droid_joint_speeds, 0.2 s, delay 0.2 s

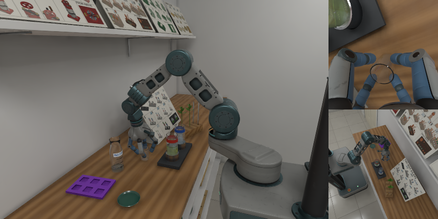R joints 38 -43 33 105 18 47 -26, 561 -144 54, -8 -22 -97, 94 31 -15, 48, tips 0 -34 156, 33 0 157, 0 34 157, -34 0 157. Torso joints 581. Base. Camera 148 696 564, 32 -90 -31, -94 -33 -2

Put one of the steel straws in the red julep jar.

[0.00, 0.00, -0.04, 0.00, 0.01, 0.03, -0.01, 0.64, 0.000, 0.000, 0.000, 0.000, 0.000, 0.000, 0.000, 0.000, 0.005, 0.000, 0.000, 0.005, 0.000, 0.000, 0.000, 0.00]
